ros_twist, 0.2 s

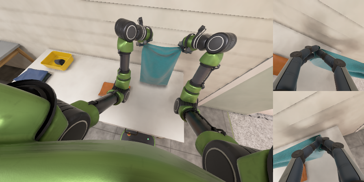R 660 -157 1285, 67 2 -74, -21 -96 -21, 0, tips 0 -3 146, 12 2 147, -12 11 146. L 654 85 1295, 67 2 -74, 26 -94 21, 0, tips 0 3 145, 12 -9 148, -12 -18 145. Base. Camera 99 14 1658, 47 11 -88, 22 -97 0

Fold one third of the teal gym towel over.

right_twist: {linear: {x: -0.079, y: -0.002, z: -0.080}, angular: {x: 0.04, y: 0.20, z: -0.05}}
right_gripper: {position: 0.000}
right_thumb: {thumb_x: 0.000, thumb_y: 0.000, thumb_z: 0.000}
right_index: {index_x: 0.000, index_y: 0.000, index_z: 0.000}
right_middle: {middle_x: 0.000, middle_y: 0.000, middle_z: 0.000}
left_twist: {linear: {x: -0.080, y: -0.004, z: -0.079}, angular: {x: -0.06, y: 0.17, z: 0.03}}
left_gripper: {position: 0.000}
left_thumb: {thumb_x: 0.000, thumb_y: 0.000, thumb_z: 0.000}
left_index: {index_x: 0.000, index_y: 0.000, index_z: 0.000}
left_middle: {middle_x: 0.000, middle_y: 0.000, middle_z: 0.000}
cmd_vel: {linear: {x: 0.000, y: 0.000}, angular: {z: 0.00}}
